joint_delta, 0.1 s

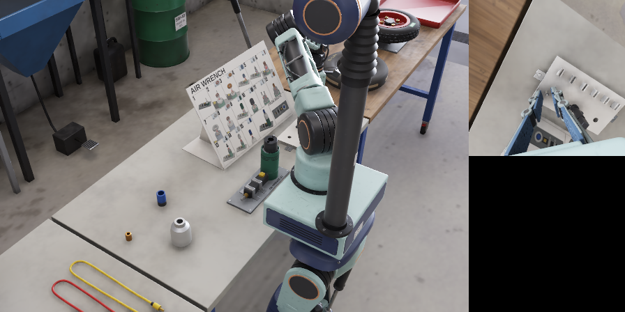R joints 40 70 -38 70 46 55 48, 327 -538 859, 0 0 -100, -72 69 0, 23. Torso joints 446. Base. Camera -408 1020 2029, 44 -64 -63, -83 -56 -1

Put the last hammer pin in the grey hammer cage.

R500499500501500499500477
